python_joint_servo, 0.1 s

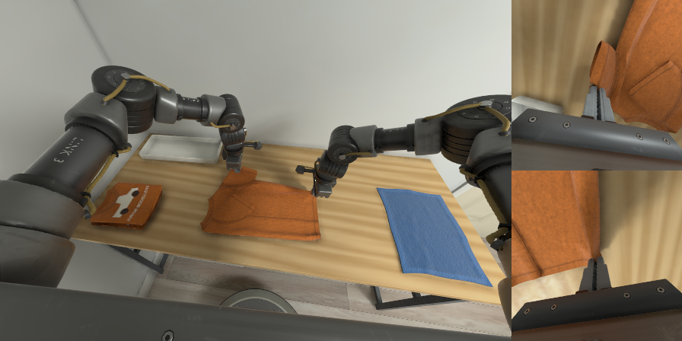R joints 92 22 -122 96 -56 -11 73, 550 -193 43, 18 0 -98, 98 0 18, 3. L joints 94 10 -119 77 -61 3 -111, 607 123 84, 12 1 -99, -99 0 -12, 3. Torso joints 726. Base. Head 5 50. Camera 127 6 658, 64 6 -77, 9 -100 0
right.servo_j([1.604, 0.387, -2.130, 1.682, -0.972, -0.197, 1.272])
right.gripper.move(0.003)
left.servo_j([1.642, 0.166, -2.070, 1.344, -1.069, 0.057, -1.937])
left.gripper.move(0.003)
torso.move(0.726)
base.move(0.000, 0.000, 0.000)
head.move(0.086, 0.874)

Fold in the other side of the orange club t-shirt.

right.servo_j([1.612, 0.406, -2.129, 1.743, -0.968, -0.262, 1.303])
right.gripper.move(0.000)
left.servo_j([1.671, 0.206, -2.046, 1.477, -1.086, -0.003, -1.861])
left.gripper.move(0.000)
head.move(0.087, 0.873)
